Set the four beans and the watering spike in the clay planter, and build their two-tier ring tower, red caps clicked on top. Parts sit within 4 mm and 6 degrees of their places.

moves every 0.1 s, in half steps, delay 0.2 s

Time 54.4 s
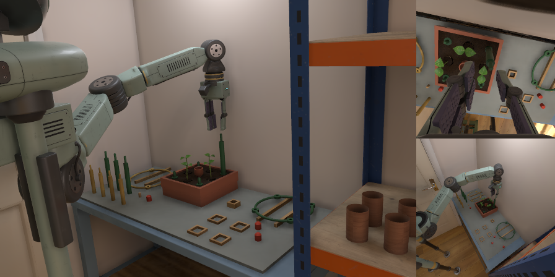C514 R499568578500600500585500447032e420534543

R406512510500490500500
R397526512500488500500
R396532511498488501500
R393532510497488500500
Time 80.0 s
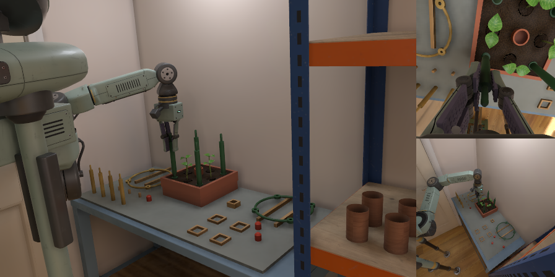C514 R462588576499600500584501446015e380545544

R500512500
R500510500
R500506500
hold
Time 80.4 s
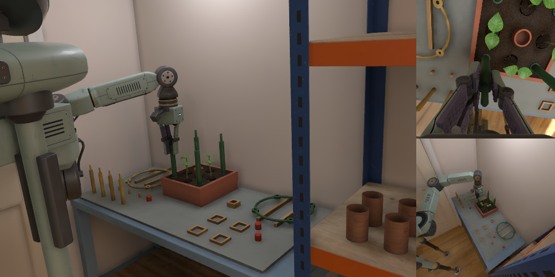C514 R462590576499600500584501446015e379546544

hold
R500500500500500500511
hold
hold
hold
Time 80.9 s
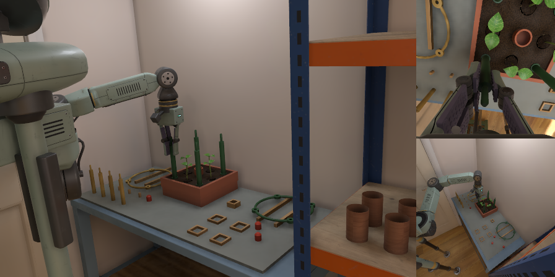C514 R462590576499600500584501446017e379547544

R500498500
R500492500
R500482500
R502462499
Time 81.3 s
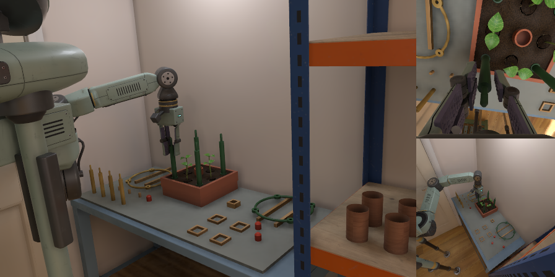C514 R462590576499600500584501446026e379546544

R502442499500500500496
R506422498
R510412494
R523422483
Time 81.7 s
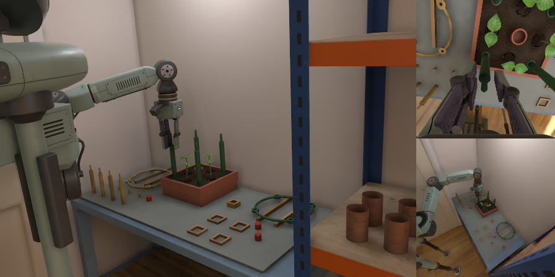C514 R462581576499600500584501446022e382541543

R538438473
R557466462498502501500
R573488450
R582508442e555490503
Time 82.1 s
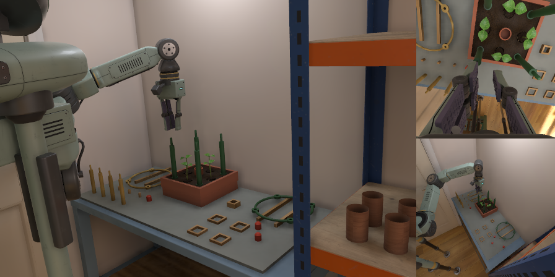C514 R468566572499600500584501446022e390534543

R587518439499500498500e558494503
R587526439500502497500
R585536443
R582548442499502498500
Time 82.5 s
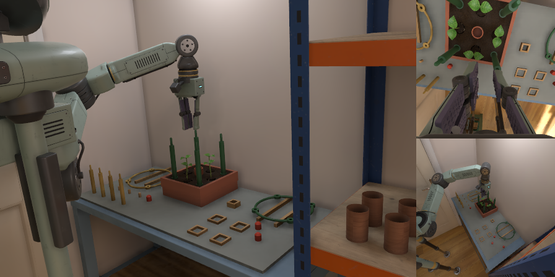C514 R485567560499600499584501445022e402533543

R578556446
R576562448
R575564449
R572564449500502497500
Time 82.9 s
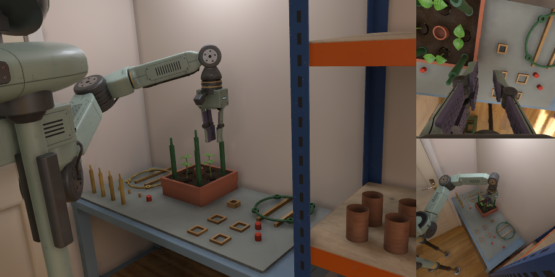C514 R503578548499600499583500444022e416537544

R570564450
R563558457
R552550463499500498500
R539536472
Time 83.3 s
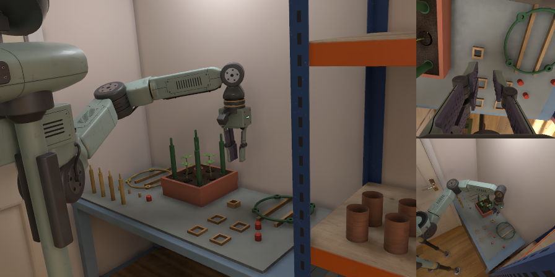C514 R516590539500600499582500443022e427541544

R526522481
R513512491
R504504499
hold
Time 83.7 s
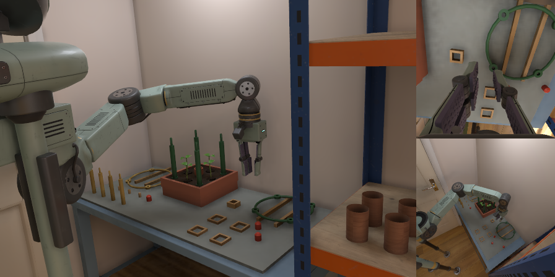C514 R525598532500600499582499443022e436546543

R500498500
hold
R501506502
R501518504
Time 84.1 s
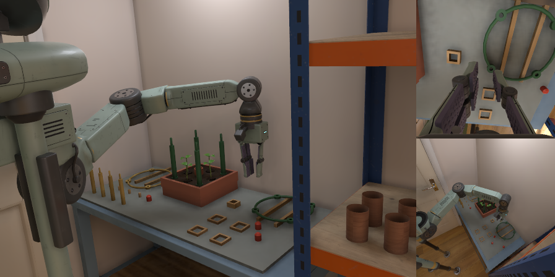C514 R526598532501600499582499443022e436546543

R504538507
R508558509500502500500
R509576511
R509584513503500500500
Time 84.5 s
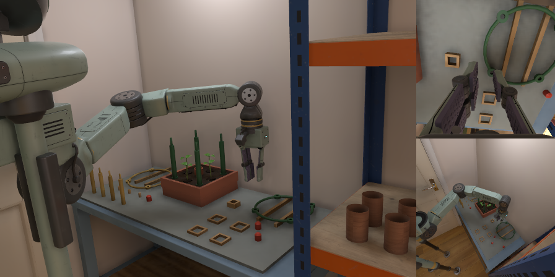C514 R526606534501600499582499443022e436549543

R509576513
R506560510
R502540506
R501522502500500500485
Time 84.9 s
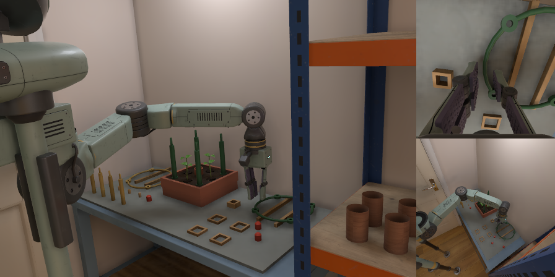C514 R528621536500600500582500443022e438557544

R501508502
hold
R500502500
hold
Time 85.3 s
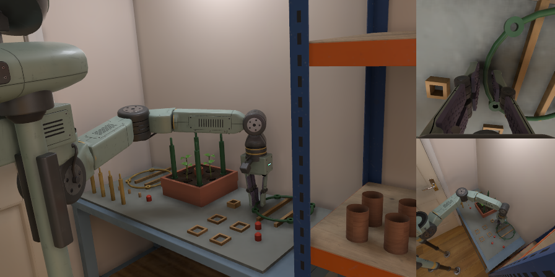C514 R528624537500600500582500443011e438558544

hold
hold
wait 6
R498490501
R497478503
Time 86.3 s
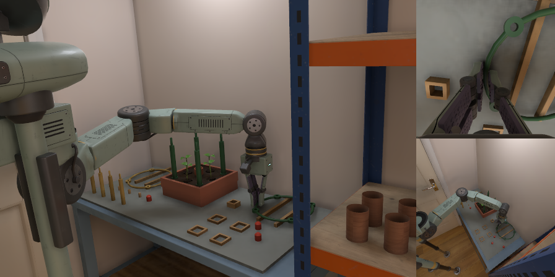C514 R528624537500600500582500443007e438558544

R489462509
R480448517
R470432526
R461424534
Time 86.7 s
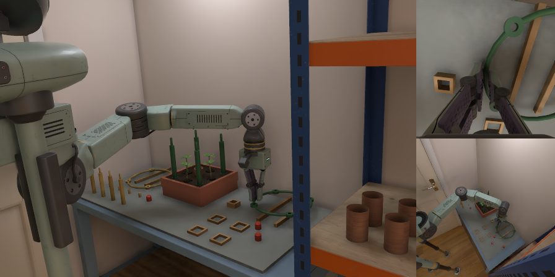C514 R526617538500600500582500443007e436555545

R451420542
R445420547
R444422548
R444422548
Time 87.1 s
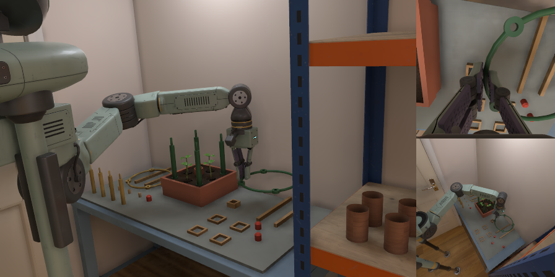C514 R516601547500600500582499443007e426547546

R442422550
R444424548
R441422551
R441428551501502502500
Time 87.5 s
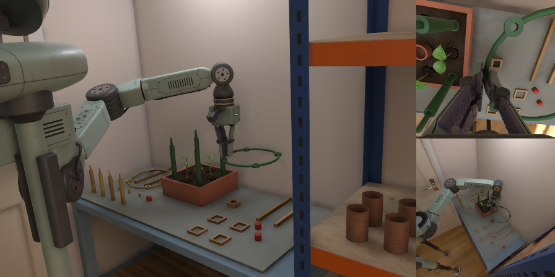C514 R506586556500600500582499443007e418542546

R436440555e458470491
R433456557
R427476563
R424494565
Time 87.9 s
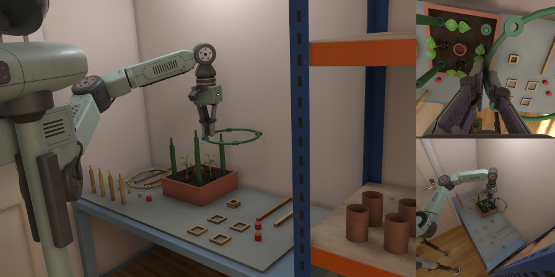C514 R491571568500600500581500442007e407534544

R423508566
R423516566500500500500
R433516557
R445514547
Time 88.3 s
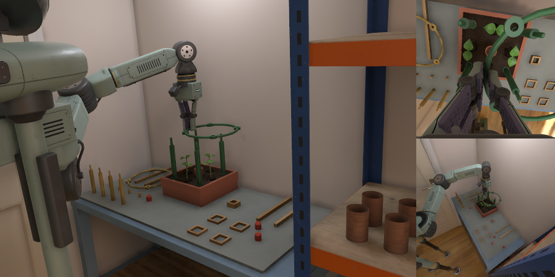C514 R475572582500600500582500442007e396536545

R464510531
R477508520
R491504508
hold
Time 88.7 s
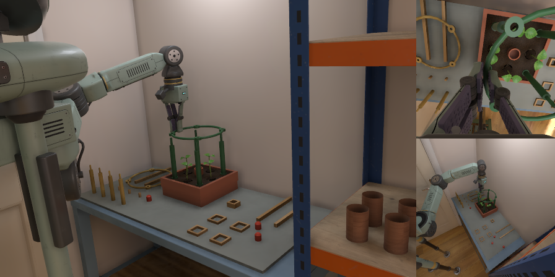C514 R466574589500600500582500442007e392538545

R500500500
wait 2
R500502500500502500500
R500506500498504501500
R500510500
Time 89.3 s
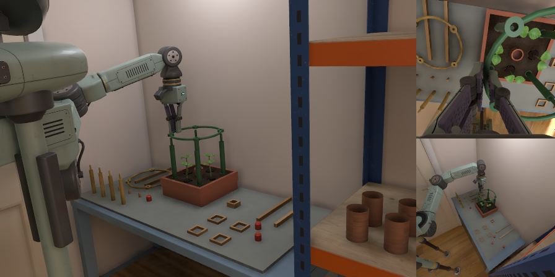C514 R466574590500600500581500442007e391538545

R500512500
R500512500
R500512500
R500512500
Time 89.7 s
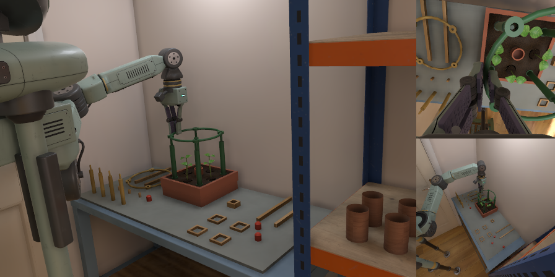C514 R466577590499600499580500441007e391540545

R498512501
R498512501
R500512500
R500510500
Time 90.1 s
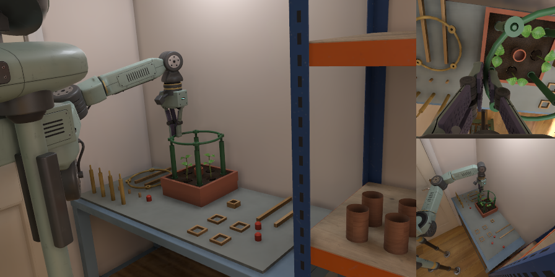C514 R465579590499600499580500441007e390541545

R500510500
R500512500
R500510500
R500506500
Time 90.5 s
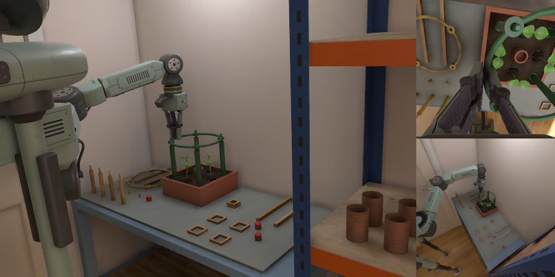C514 R465582590499600499580500441007e390542546

hold
hold
R500498500500500500514
hold
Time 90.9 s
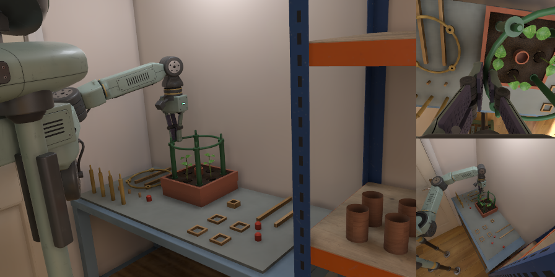C514 R465583590499600499580500441007e390542546

hold
hold
hold
R499494498
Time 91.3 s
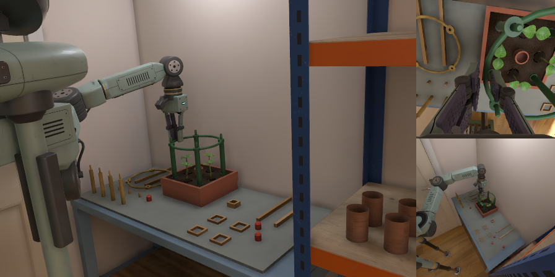C514 R465582590499600499580500441021e390542546

R499484498500500500509
R492468497
R484456490
R466452482500498500500
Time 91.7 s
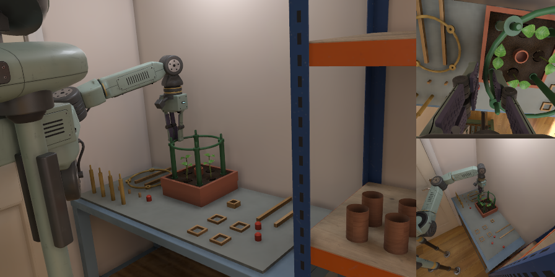C514 R465580589499600499580500441024e390541545

R454456474
R440476467500498500500
R428500459500498500500
R421528457499496498500e409510470
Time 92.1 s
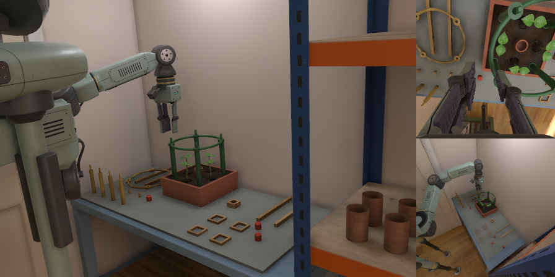C514 R458571585500600500581500441030e381537542

R420548456
R421560457498496501500
R424562457
R424562457500498500500
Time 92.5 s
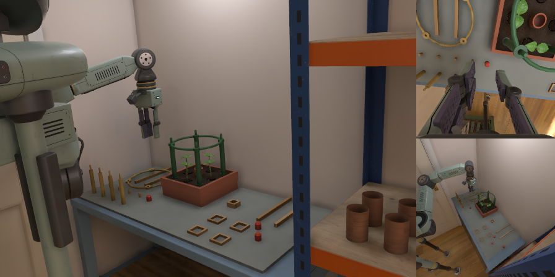C514 R443576577500600500582500443030e366539536

R423560456499498498500
R433552462
R443546470498498501500
R460532479
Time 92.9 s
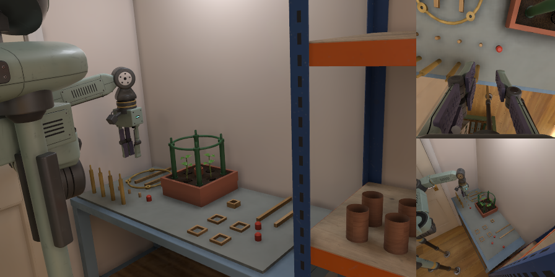C514 R425590567501600500583500445030e345549525

R474520485498498501500
R485510492
hold
R500500500500500500500
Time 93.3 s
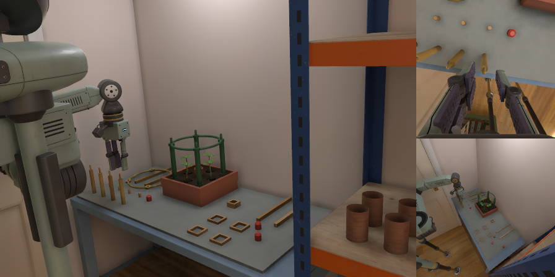C514 R418596563500600500584500446030e339552520

hold
hold
R500508500
R500520500
R498536501
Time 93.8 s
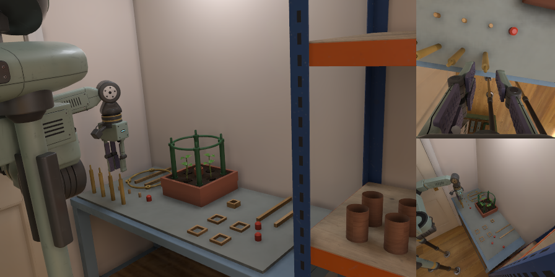C514 R417597563500600500584500446030e339552520

R498550501
R500554500
R502552499
R500538500
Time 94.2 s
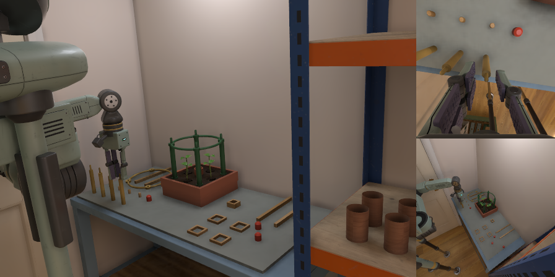C514 R417607563500600500584500446030e338557520

R500522500500500500479
R500510500
hold
R500502500
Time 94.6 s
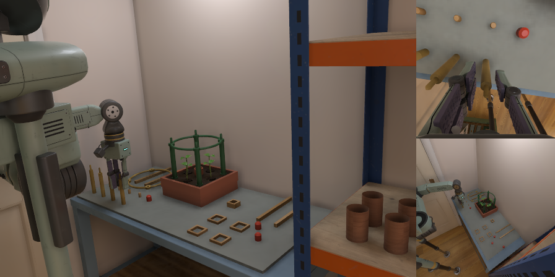C514 R417612563500600500584500446023e338560520

hold
hold
R500490500
R500476500500500500497
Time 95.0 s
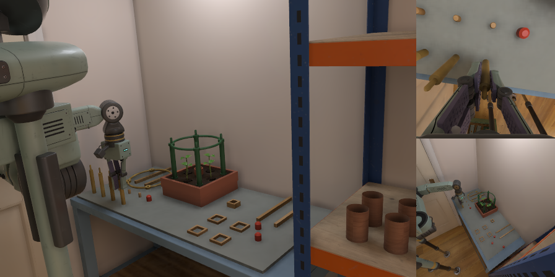C514 R417612563500600500584500446012e338560520

R503454500
R508434501
R522418505
R535412507
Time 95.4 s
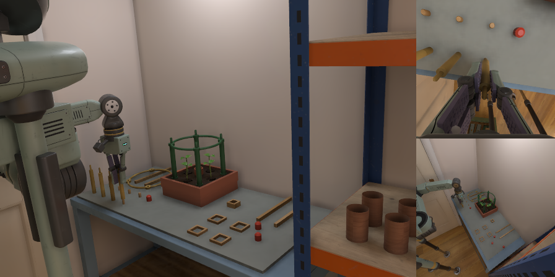C514 R418603563500600500584500446012e339556521

R556412510
R569418512
R581422515e576442540
R585428514
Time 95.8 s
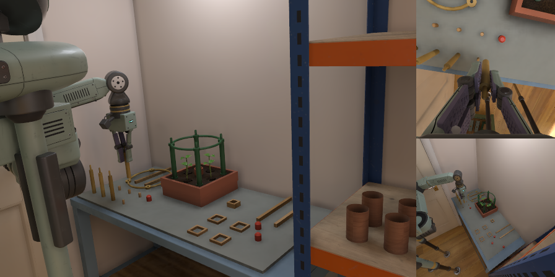C514 R427587564500600500584500446012e345548525

R587428515
R590426515
R590434515
R592440516
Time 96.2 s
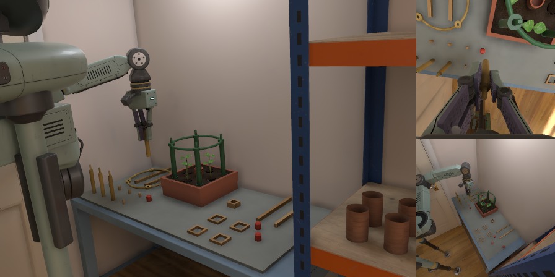C514 R447570568500600500584500446012e367534535

R599454517
R602472518
R608486518503500500500
R609496520
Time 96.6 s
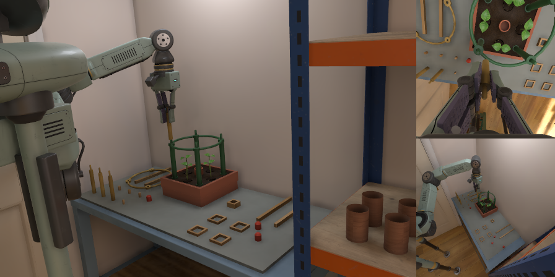C514 R467559571500600499584500446012e389529540

R612502520
R609506520
R598506516
R578506514503500500500
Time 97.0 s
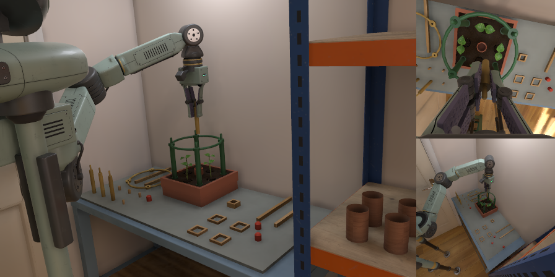C514 R491559575499600500584500446012e413529541

R554504511
R533502508
R515502505
hold
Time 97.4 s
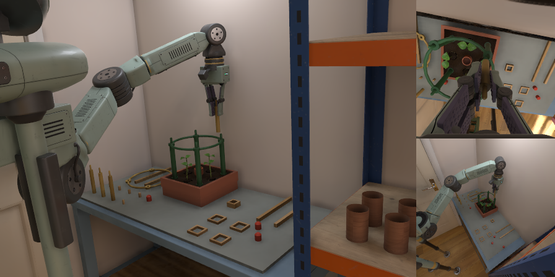C514 R503559577499600500584501446012e429530539

hold
hold
hold
hold
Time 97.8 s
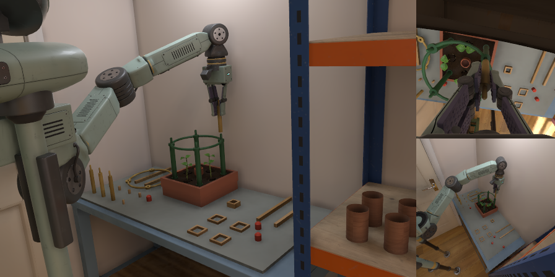C514 R504559578499600501584501446012e429530539

hold
R500502503
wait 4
R502502499
R502506499
R500508500498500501500
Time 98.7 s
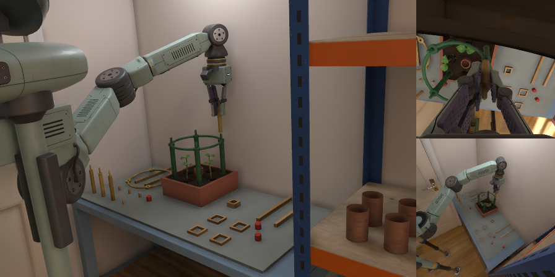C514 R504560578499600501584501446012e429530539

R500510500
R500512500
R499514498
R499512498
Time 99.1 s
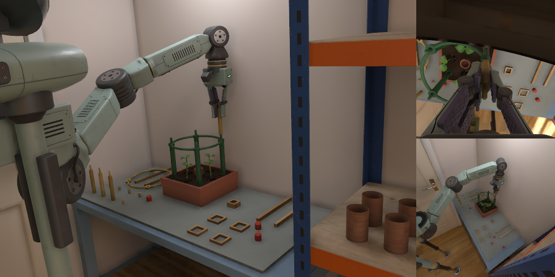C514 R504562578499600500584501446012e429531539

R500512500
R501510502
R500512500
R500510500
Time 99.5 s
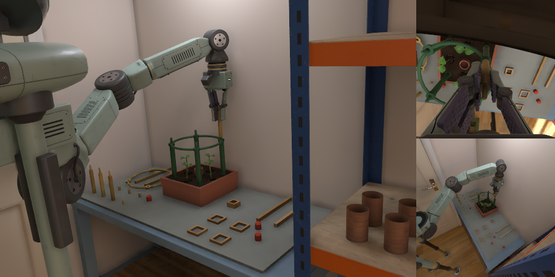C514 R504564578499600500584501446012e428532540

R500506500
hold
hold
hold
R500502500500500500512
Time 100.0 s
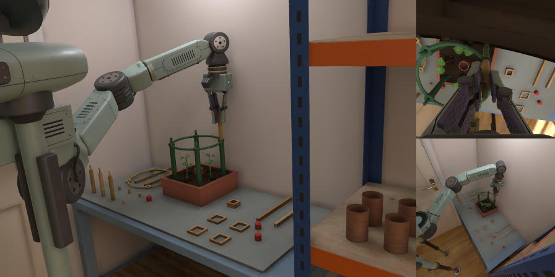C514 R504566578499600500584501446012e427533541

hold
hold
R500500500
hold
hold
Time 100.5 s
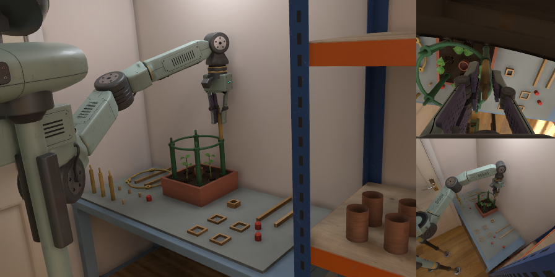C514 R504566578499600500584501446024e427533541

R500494500
R500484500
R497466500500500500506
R497448500
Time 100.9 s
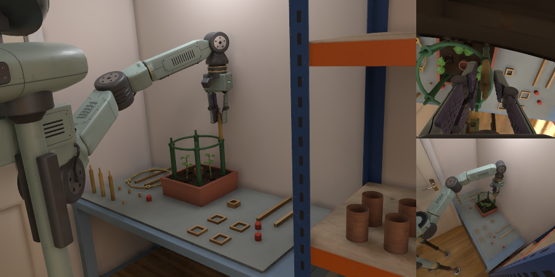C514 R504565578499600500584501446024e428532540

R492434499
R483424499
R469434498500498500500
R455462497500496500500
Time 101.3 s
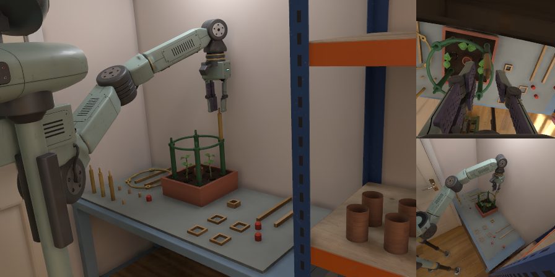C514 R502551578499600500584501446030e431527536

R436494499500496500500
R421522500500496500500e394496520
R411542497500496500500
R405552494499496498500
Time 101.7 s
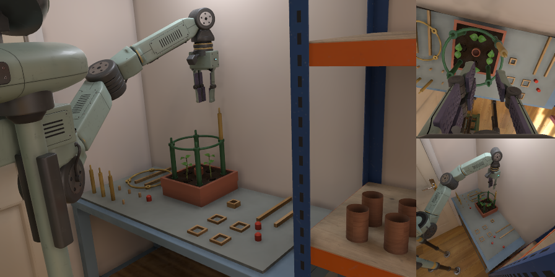C514 R490549577499600501585501448030e417524538

R403556494499494498500
R402556497
R404556496498496501500
R407556496497494500500
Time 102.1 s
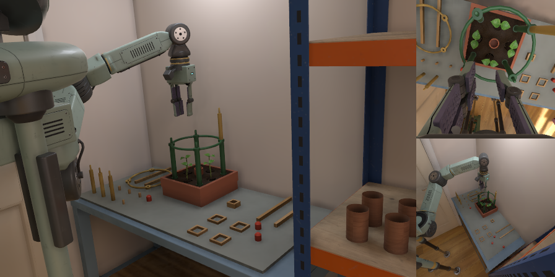C514 R469560576500600501587501451030e391528540

R404556496497494500500
R402556497
R405554497498496501500
R407554496498494501500
